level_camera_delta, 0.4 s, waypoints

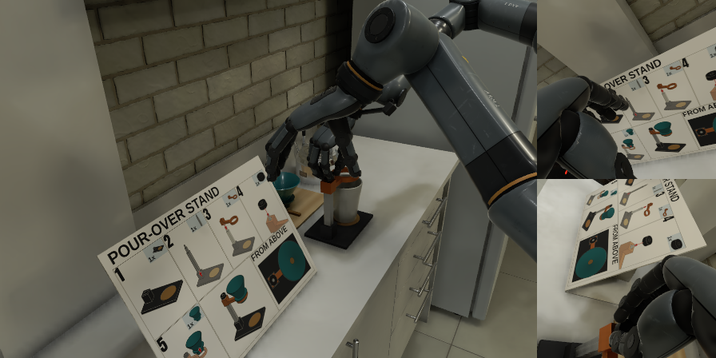R 127 450 906, 0 100 1, -85 0 -53, 14, tips 18 32 123, 24 57 124, 6 68 125, -13 56 121. L 57 283 591, 0 100 0, 97 0 -23, 96, tips 17 13 122, 29 -106 123, 6 -107 125, -18 -107 121. Base. Camera 1466, -2 45 89, 100 5 0

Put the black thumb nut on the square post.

R493499501500573501486t499508498i500496499m500493498r500500500 L499500501 B500500500
